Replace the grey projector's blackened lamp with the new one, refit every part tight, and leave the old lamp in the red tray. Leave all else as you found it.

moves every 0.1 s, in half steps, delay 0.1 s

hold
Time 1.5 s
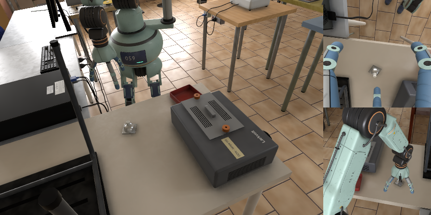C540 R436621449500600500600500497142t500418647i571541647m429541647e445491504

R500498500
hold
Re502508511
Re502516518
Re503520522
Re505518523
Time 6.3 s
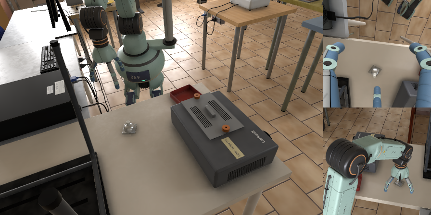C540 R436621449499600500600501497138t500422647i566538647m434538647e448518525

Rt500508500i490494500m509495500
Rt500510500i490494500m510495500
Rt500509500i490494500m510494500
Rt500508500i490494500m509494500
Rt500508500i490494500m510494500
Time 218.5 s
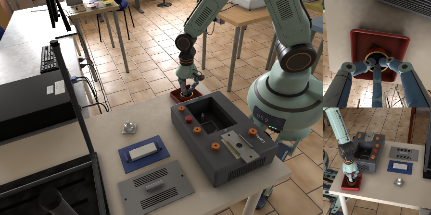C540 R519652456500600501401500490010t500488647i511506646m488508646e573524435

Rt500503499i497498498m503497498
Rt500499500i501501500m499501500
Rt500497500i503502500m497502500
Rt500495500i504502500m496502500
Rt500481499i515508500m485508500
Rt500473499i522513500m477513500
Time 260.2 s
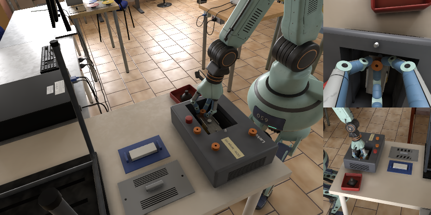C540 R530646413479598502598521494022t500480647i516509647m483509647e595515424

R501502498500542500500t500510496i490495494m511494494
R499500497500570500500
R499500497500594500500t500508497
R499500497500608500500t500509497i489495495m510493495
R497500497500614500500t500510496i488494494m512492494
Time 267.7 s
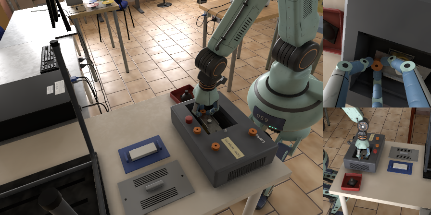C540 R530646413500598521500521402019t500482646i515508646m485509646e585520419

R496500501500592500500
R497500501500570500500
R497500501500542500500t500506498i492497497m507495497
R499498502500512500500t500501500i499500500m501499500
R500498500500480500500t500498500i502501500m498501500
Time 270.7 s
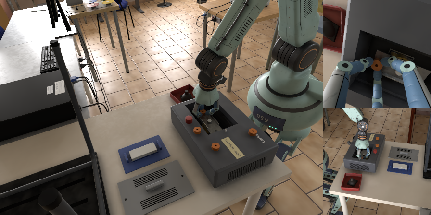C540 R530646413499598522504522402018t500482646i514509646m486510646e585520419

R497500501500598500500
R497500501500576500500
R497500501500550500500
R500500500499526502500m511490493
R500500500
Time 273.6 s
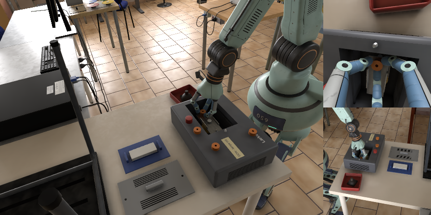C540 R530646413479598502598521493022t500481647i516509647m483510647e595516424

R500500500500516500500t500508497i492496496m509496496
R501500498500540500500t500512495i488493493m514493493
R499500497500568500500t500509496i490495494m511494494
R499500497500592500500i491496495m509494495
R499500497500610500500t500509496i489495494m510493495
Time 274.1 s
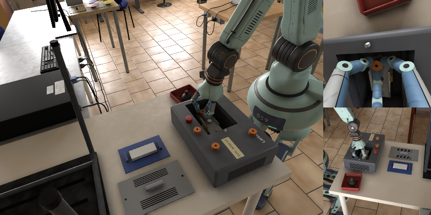C540 R530646413481598508591521465019t500482647i515508647m484509646e594516423

R497500497500618500500t500510496i488494494m511492494
R497500497500618500500t500511495i487493493m513492493
R496500499500616500500
R496500501500616500500
R496500501500610500500
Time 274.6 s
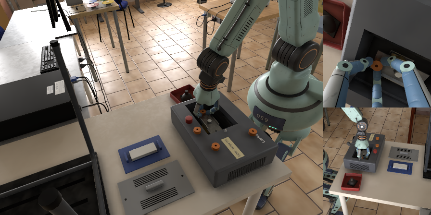C540 R530646413498598521512521403019t500482646i515508646m484509646e586520419

R496498501500602500500
R497498501500582500500
R497500501500562500500t500509496i488494494m510493495
Rt500504499i495498498m504497498
R500498500500500500500t500499500i501500500m499500500
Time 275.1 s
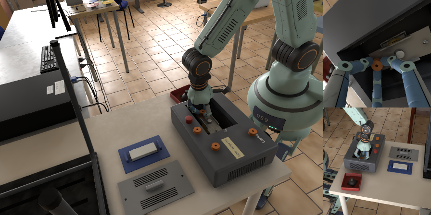C540 R530646413514598516434522428019t500482646i515508647m485509646e579523419

R501496498499468502500t500497500i502501500m497501500
R503496499499438502500t500496500i503502500m496502500
R504494499500412500500m497502500
R504492499500394500500t500498500m499501500
R504494499500386500500i502501500
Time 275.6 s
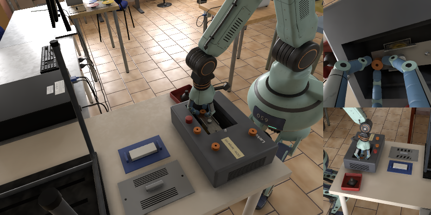C540 R530645413507598520467521408027t500478647i518510647m481511646e583521419

R504496499500384500500i501501500m499500500
R504498501502384501500
R503502503502384501500m499500500
R503504503500390500500i500501500
R501506503500396500500t500502500i498499500m501500500
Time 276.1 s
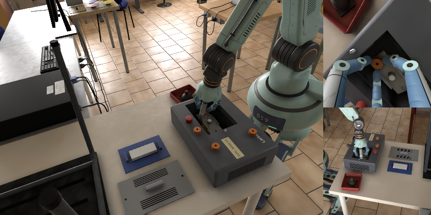C540 R530645413486598516568521430029t500477647i520511647m480511646e592517422

R501506503500412500500t500505500i495497500m504498500
R501506504500434500500t500505500
R499504502500458500500t500505500i495497500m504498500
R500502500500482500500t500500499i495497499m504498500
R500502500500500500500t500503499i497499499m502499500
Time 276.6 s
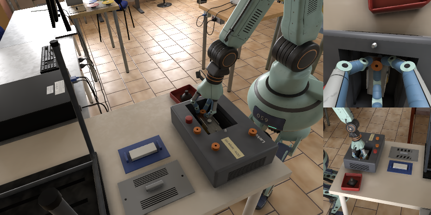C540 R530646413479598502598521492022t500481647i516509647m483510647e595516424

R500500500500512500500t500507497i492496496m506496497
R501500498500534500500t500512496i488493493m512494494
R501502496500564500500t500513494i485492491m514492492
R499500496500590500500
R499500497500608500500i485494492m512492493
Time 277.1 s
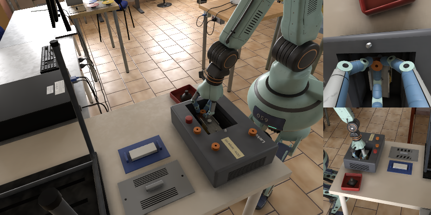C540 R530646413480598507593521468019t500482647i515507647m485509646e594516423

R497500497500614500500m511492494
R497498497500616500500i485495493m511491494
R495498496500616500500
R494500498500616500500
R494500500500612500500
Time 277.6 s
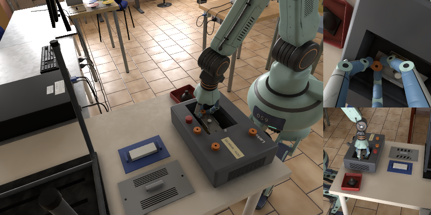C540 R530646413496598521517521404018t500482646i515506646m485510646e586520420

R496498501500604500500t500511495i484496492m511490493
R496498501500588500500
R496500501500568500500
R497500501500540500500
R497498501500516500500
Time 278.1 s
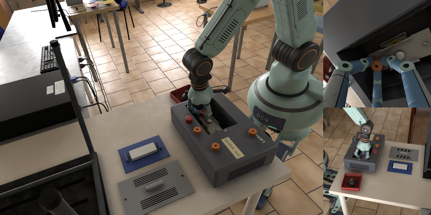C540 R530647413514598516436522426018t500482647i515507646m485509646e580523419

hold
Ri485497493m511489493
Ri486496493m511490493
R497498501499496502500t500505498i493498497m505495497
R497498501499488502500t500499500i501500500m500501500
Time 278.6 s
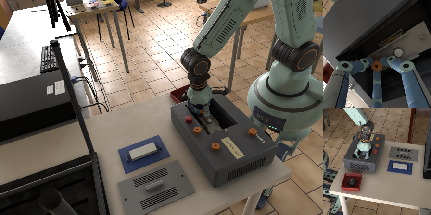C540 R530647413515598515430522432018t500482647i514507646m485509646e579523419

R500498500500468500500t500498500i502501500m498501500
R500496500500442500500t500496500i503502500m496502500
R503494499500416500500m497502500
R504492499500398500500m498501500
R504492499500388500500i501500500m500501500
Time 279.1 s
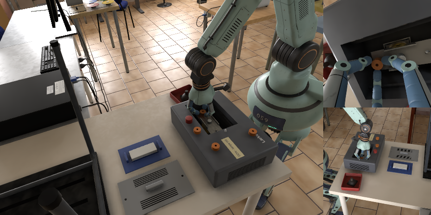C540 R530646413508598520465521409026t500478647i518509647m481511646e582521419

R504496499500384500500i502502500
R504498501500384500500m499500500
R503500503500386500500
R503504503500390500500
R503506503500394500500i500501500
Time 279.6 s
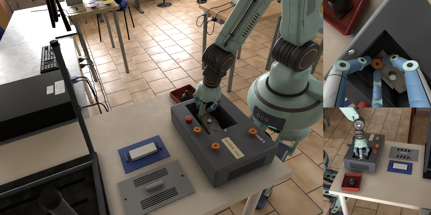C540 R530645413487598516565521427029t500477647i520511647m480512646e592517422

R501506503500408500500t500506500i495498500m504498500
R501506504500428500500
R501504503500452500500t500506500
R500502500500478500500t500501499i495497499m504498500
R501502498500496500500t500500499i499499500m504498500
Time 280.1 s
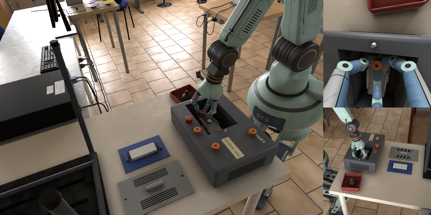C540 R530646413480598502598520492022t500481647i516510647m483510646e595516424

R501502498500510500500t500504498i497498498m501499499
R501500498500530500500t500509497i492496496m506496497
R499500497500558500500t500513495i487494493m510494494
R499500497500584500500t500514495i486493493m511493494
R499500496500604500500t500513494i485493492m512492493
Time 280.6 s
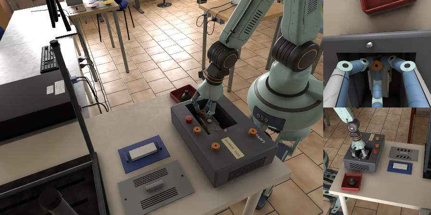C540 R530646413481598506593520471019t500482647i516508646m485509646e594516424

R498500495500614500500
R497500497500616500500i486493493
R497500497500616500500
R496500499500616500500
R494500498500612500500
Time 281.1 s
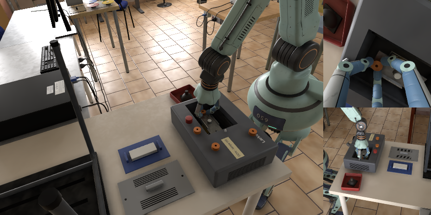C540 R530646413495598521521521404018t500483647i515508646m485510646e587519420

R494500500501608498500
R496500501500594500500t500512495i485494493m511491494
R496500501500572500500
R497500501500542500500t500507497i492497496m506495496
R498500499500512500500t500501500i499499500m501500500
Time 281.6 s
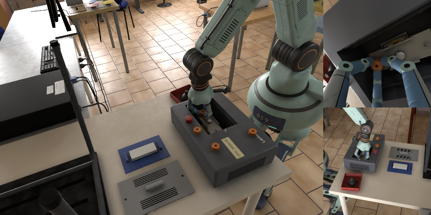C540 R530646413514598517437522425018t500483647i515508646m485509646e580523419

R500498500500480500500t500498500i502501500m499501500
R500496500500448500500t500496500i504502500m497502500
R503494499500422500500m497502499
R504492499500400500500m497502500
R504492499500388500500t500498499i502501500m499501500
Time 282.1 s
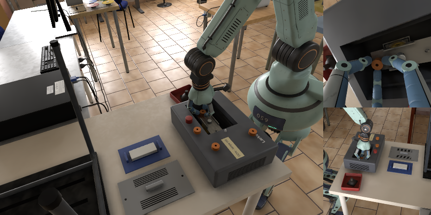C540 R530646413509598520461522411025t500479647i518510646m483511646e582522419

R504494499500384500500i501501500m499500501
R504498501500386500500
R503500503500386500500i500501500
R503504503500388500500m499500500
R503506503500392500500
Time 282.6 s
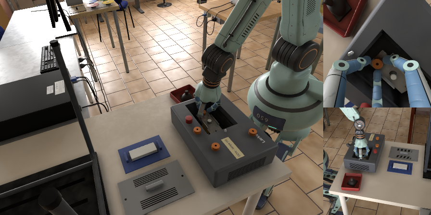C540 R530645413487598517561521424029t500477646i520511646m481512646e592517422

R501506503500402500500t500504500i496498500m504497500
R501506503500424500500m504498500
R501506503500448500500t500504500i496498500m504498500
R499502502500474500500t500504500i496498500m504498500
Rt500499500i499500500m504497500
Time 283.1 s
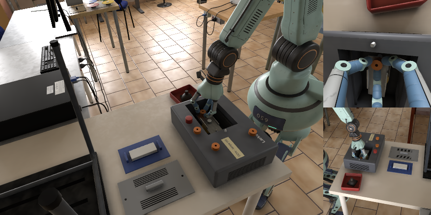C540 R530646413480598502597521491023t500480646i517510647m483510647e595516424

R500500500500508500500t500502499i496497498m504498498
R501502498500524500500t500506497i491494495m509495495
R499502497500552500500t500509496i489493494m511494493
R499500497500580500500t500507497i491495495m508494495
R499500497500600500500t500507497
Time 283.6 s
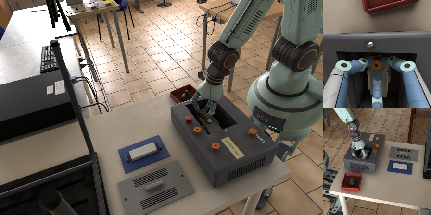C540 R530646413480598506594521474019t500481646i515508646m486510646e594516424

R497500497500612500500t500508497i489495495m508493495
R496500499500618500500t500509496i488494494m511492494
R496500499500616500500t500510496m511491494
R496500499500616500500
R496500501500616500500
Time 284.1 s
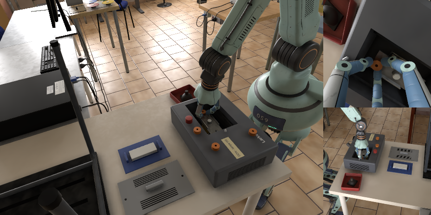C540 R530646412495598521526521406019t500482646i514509646m486509646e587519420

R496500501500608500500
R497500501500596500500
R497500501500574500500
R497500501500552500500
R499500502500526500500
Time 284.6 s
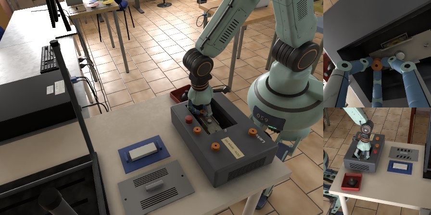C540 R530647413513598517439522424018t500482646i514509646m485509646e580523419

hold
hold
R500500500499492502500t500506497i492495496m507494496
R500498500499482502500t500501499i498499499m502499499
R502496501500460500500t500499500i501501500m499501500
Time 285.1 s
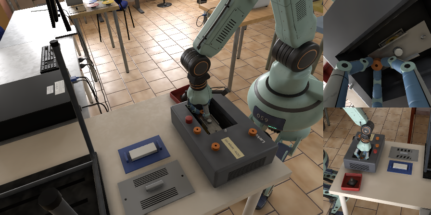C540 R530647413515598516432521430019t500482646i514509646m485509646e579523419

R502496501501434498500t500497500i503502500m497502500
R503496499500410500500t500497500
R504498499500402500500t500501500i498497499m502498499
R504502499500416500500t500508498i490493496m511493496
R503506499500442500500t500514494i483489491m518490491
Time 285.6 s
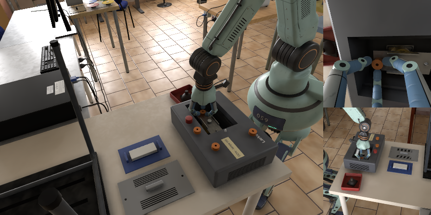C540 R530646413502598521490521403025t500479646i517511646m483510646e584520419

R502504501500468500500t500514494i483489490m519489490
Rt500511495i486490492m516492492
R499504502500506500500t500511495i484489491m517491490
R499504502500520500500i485490491
R499504502500548500500i484490490
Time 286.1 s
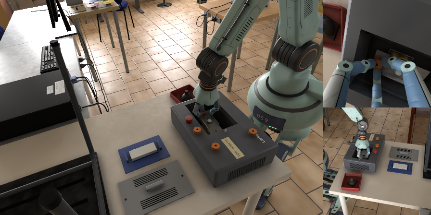C540 R530646412496598521517521404014t500488643i514509645m486508646e586519419

R497504501498576499500m516490490
R497504503498592499500
R499504504500598500500
R499504504500582500500
R499504502498558499500t500505498i487493493m512492493
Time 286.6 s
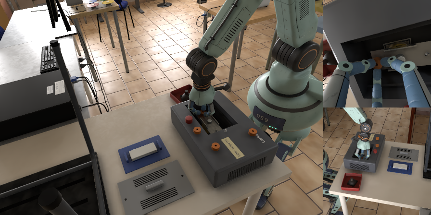C540 R529646412510598519452521415013t500488643i514508645m486508645e581522419

R501504503t500502499i495498498m504497498
R502504501500498500500t500499500i501501500m499501500
R504502501500464500500t500496500i503501500m497502500
R504498501500436500500
R504496499500410500500i502500500
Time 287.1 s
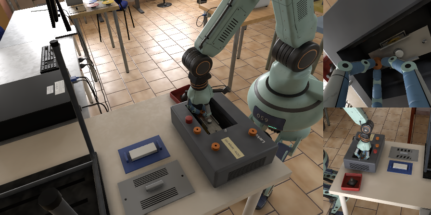C540 R529646413512598517443521421017t500487642i515510646m484509646e581522419

R504492499500392500500
R504494499500386500500m499501500
R504496499500384500500
R504498501500384500500t500498501i501501500m498501500
R503502503500386500500t500496503i502501501m498501501
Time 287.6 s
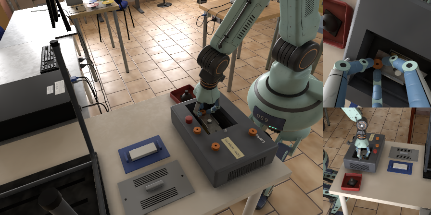C540 R530645413493598520535521409021t500484643i517510646m483510646e589518421

R503506503500390500500t500495503
R501508503500398500500t500497503i498499501m501499501
R501510503502414501500t500502501i496498500m504498500
R501508504502438501500i496497500m504497500
R499504502500464500500t500505500i495497500m504497500
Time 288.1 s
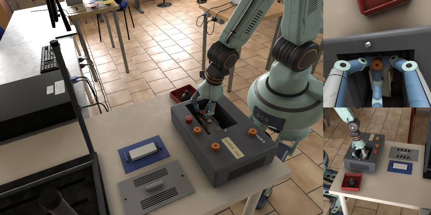C540 R530646413480598505595521478025t500479646i517510647m482511647e594516424

R500502500500486500500t500499500i498499500m500499500
R500500500500502500500t500505498i493496497m507496497
R500500500500514500500t500510495i487492492m514492492
R499502497500542500500t500513494i485491491m516492491
R499500497500570500500t500510495i487492492m514493492
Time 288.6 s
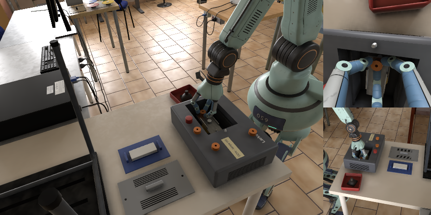C540 R530647413479598503597521489020t500481646i515509647m484509647e594516424

R499500497500592500500i487493493m513493493
R499500497500610500500
R497500497500616500500
R496500499500616500500t500512495i485493492m514491493
R496500499500616500500t500513494i482492490m514489492
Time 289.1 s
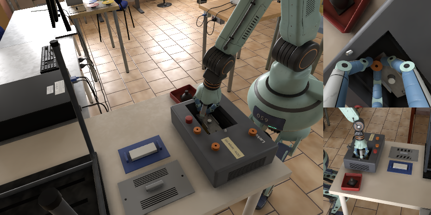C540 R530647413489598518553521418019t500482646i515507646m486510646e589518421

R497500501500616500500t500511495i483494491m512490493
R497500501499612502500t500510495i485495492m510491494
R498500499499604502500i484496492
R496500501500582500500t500511495i482498492m511487493
R496500501501562498500t500512494i480499491m511484491
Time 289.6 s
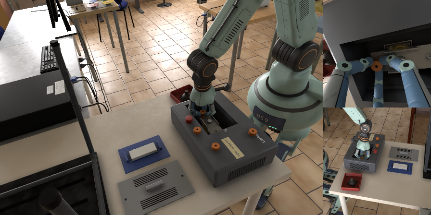C540 R530647413509598519454521414018t500482646i516504646m487512646e581522419

R497500501500536500500t500514493i478499489m512482490
R497498501500514500500i477500489m511481490
Ri477501489m510481491
Ri476502489m510480491
Rt500512494i479502491m509483492
